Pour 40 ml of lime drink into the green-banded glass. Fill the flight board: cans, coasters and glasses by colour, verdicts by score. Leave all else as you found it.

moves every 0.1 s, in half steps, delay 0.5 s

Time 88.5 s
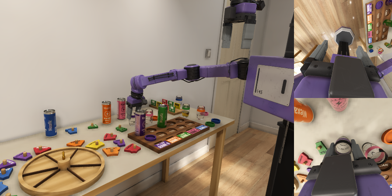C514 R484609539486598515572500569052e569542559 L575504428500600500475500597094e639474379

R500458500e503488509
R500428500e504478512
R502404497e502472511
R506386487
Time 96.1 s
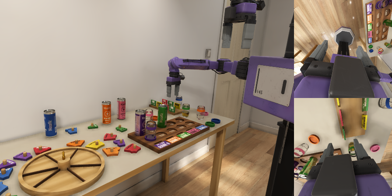C514 R548591598500600499576501565067e632534606 L575504428500600500475500597094e639474379

R501520496500500500460
R503540492500502500460
R504558491500502500472
R503562492
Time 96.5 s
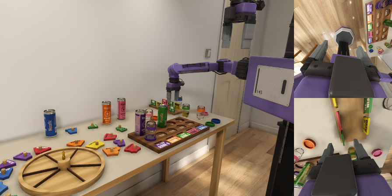C514 R548598599500600500576500565067e632534606 L575504428500600500475500597094e639474379

R502554497
R503542499
R500524500
hold
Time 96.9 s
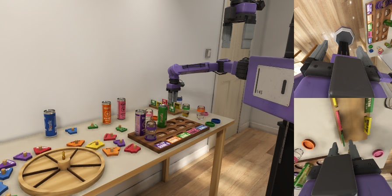C514 R549601598500600500576500565026e631535606 L575504428500600500475500597094e639474379

hold
hold
R500500500500500500494
hold
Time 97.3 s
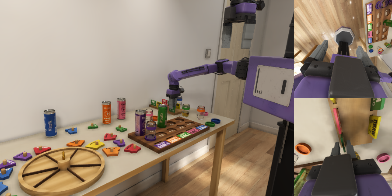C514 R549610597500600500576500565024e630535606 L575504428500600500476500597094e639474379

hold
R500500500500500500494
hold
R500500500500500500496
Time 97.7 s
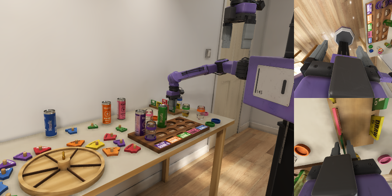C514 R549612597500600500576500565024e630535606 L575504428500600500475500597094e639474379

hold
R501498498500500500497
hold
hold
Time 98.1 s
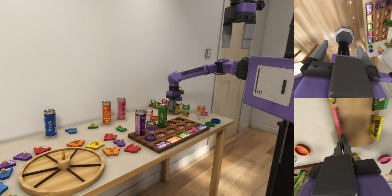C514 R549612597500600500576500565012e630535606 L575504428500600500475500597094e639474379

R500496500500500500504
R500476500
R500452500
R500420500
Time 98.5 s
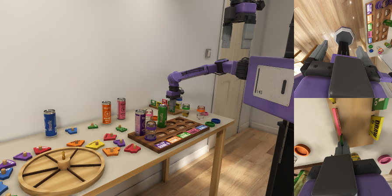C514 R549612597500600500576500565005e630535606 L575504428500600500475500597094e639474379

R501396498
R500378490501496498500
R495372475501490498500
R488380451500482500500
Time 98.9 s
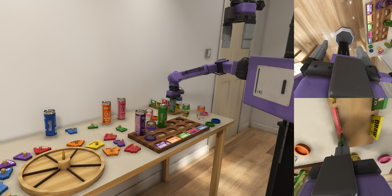C514 R549611597500600500576500565005e630535606 L575504428500600500475500597094e639474379

R481396424500472500500
R474426400501462503500
R469452385501456503500
R468474377501452503500
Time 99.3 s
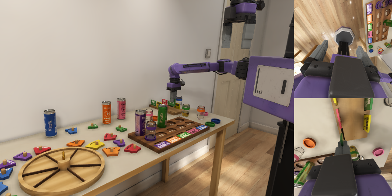C514 R549595597499600500576501565005e633534606 L575504428500600500475500597094e639474380

R469488375501452503500
R470496373499452504500
R470498373498452503500
R471498374498452503500
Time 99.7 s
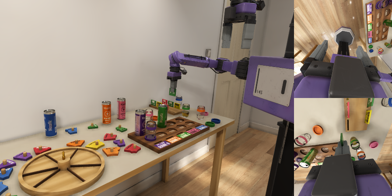C514 R546577586499600500566501575005e628533605 L575504428500600500475500597094e639474380

R469496375498452503500
R469496375499452504500
R469496375499452504500e413498453
R470498373499452504500e416500446
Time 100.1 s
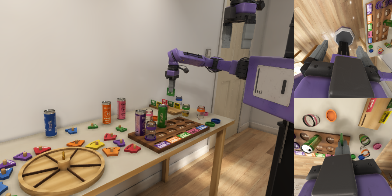C514 R541574565497600500543501590005e616531603 L575504428500600500475500597094e639474380

R470498373499452504500
R470498373499452504500
R469496375499452504500
R470496373499454504500
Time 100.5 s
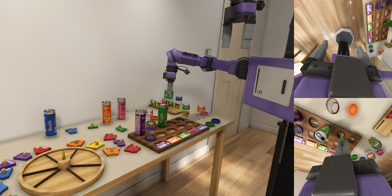C514 R535574544496600498516502599005e603529598 L575504428500600500475500597094e639474380

R469496375499454504500e430504414
R470498373499452504500e437508411
R469504375499452504500e441512405
R470518376499452504500e448516402
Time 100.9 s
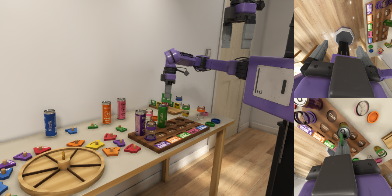C514 R530573523494600497488502599005e588529587 L575504428500600500475500597094e639474379

R470536381499454504500e455524402
R474566396498460503500e467542413
R478594418498470503500e479556431
R487618448498480503500e490562454
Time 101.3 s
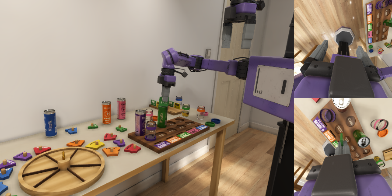C514 R525573502493600496461501592005e576529573 L575504428500600500475500597094e639474379

R492628473e500564476
R497622491e503556488
R497602501e506550494
R498566503e504528498
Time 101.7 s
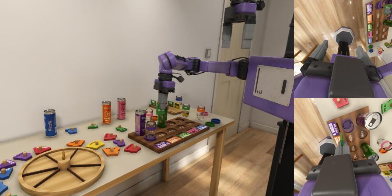C514 R520578481493600494438501578005e567532556 L575504428500600500475500597094e639474379

Re503516499
hold
hold
R502500501
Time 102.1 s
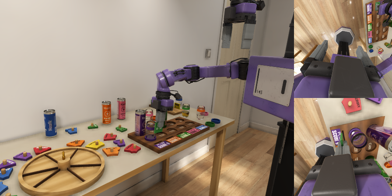C514 R518598474493599493431500572005e566543550 L575504428500600500476500597094e639474379

hold
hold
hold
R501506503501498498500
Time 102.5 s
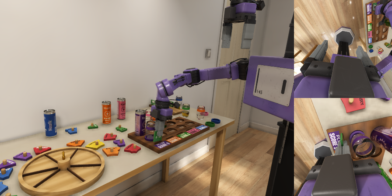C514 R518606474492599492431500572005e567546549 L575504428500600500475500597094e639474379

R502514504
R502518504
R501518503
R502512504
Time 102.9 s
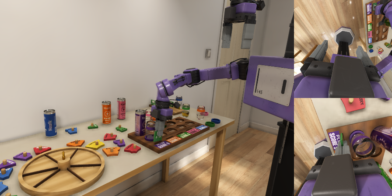C514 R518606474492599492431500572005e567546550 L575504428500600500475500597094e639474379

R505508503
R503510502507500493500
R500514500513500487500
R497514498515500486500
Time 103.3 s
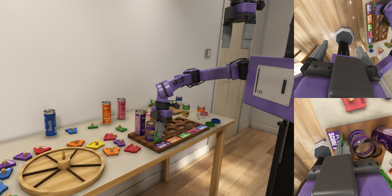C514 R519608475493600493430500572005e567547549 L575504428500600500475500597094e639474379

R497514498
R498508499505500496500
hold
hold
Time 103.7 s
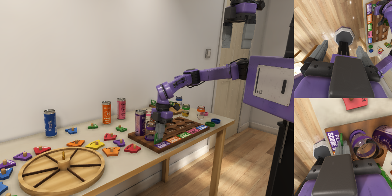C514 R519610475494600493431500572005e567548550 L575504428500600500475500597094e639474379

hold
hold
hold
R498506499500500500510
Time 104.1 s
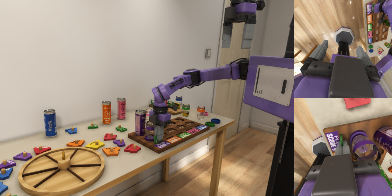C514 R519612475500600500431500572005e566547544 L575504428500600500475500597094e639474379

hold
hold
R500500500
R502486501
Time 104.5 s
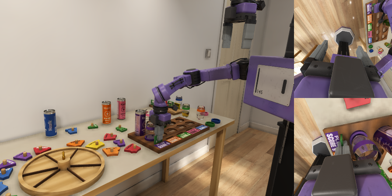C514 R519612475500600500431500572005e566547543 L575504428500600500476500597094e639474379

R502462501e496488502
R500432500e496474507
R500404500e494462508
R501384503e493448507
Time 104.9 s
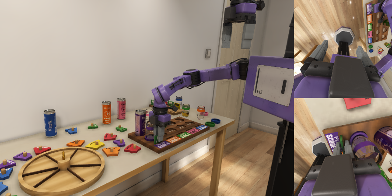C514 R518613475500600500430500572015e566547543 L575505428500600500475500597094e639474379

R501370506501498498500e496440509
R504368519501494498500e499438519
R507376543501486498500
R510402574500476500500
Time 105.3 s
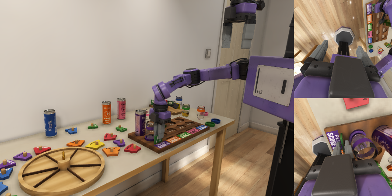C514 R519608475500600500431500572015e566545544 L575504428500600500475500597094e639474379

R516436605500466500500e524476589
R519474626500460500500e535502606
R519502636501456498500e547518609
R520520639501456498500e554524606
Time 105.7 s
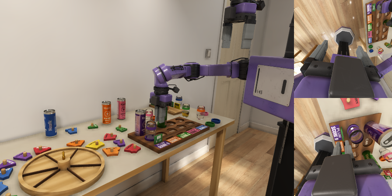C514 R519587476500600500430500571015e565536546 L575504428500600500475500597094e639474379

R521526637501456498500e561526602
R522530638501456498500
R522530638501456498500
R520530639501456498500
